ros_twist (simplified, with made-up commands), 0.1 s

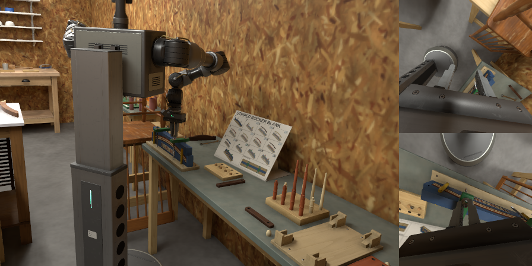R 350 -120 162, 0 0 -100, 4 100 0, 12. L 448 316 307, 0 0 -100, 95 -32 0, 48. Base. Camera -1223 -903 667, 89 36 -27, 39 -92 5

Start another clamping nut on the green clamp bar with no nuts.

right_twist: {linear: {x: 0.001, y: 0.003, z: -0.017}, angular: {x: 0.00, y: 0.00, z: 0.00}}
right_gripper: {position: 0.000}
left_twist: {linear: {x: 0.000, y: 0.000, z: 0.000}, angular: {x: 0.00, y: 0.00, z: 0.00}}
left_gripper: {position: 0.048}
cmd_vel: {linear: {x: 0.000, y: 0.000}, angular: {z: 0.00}}
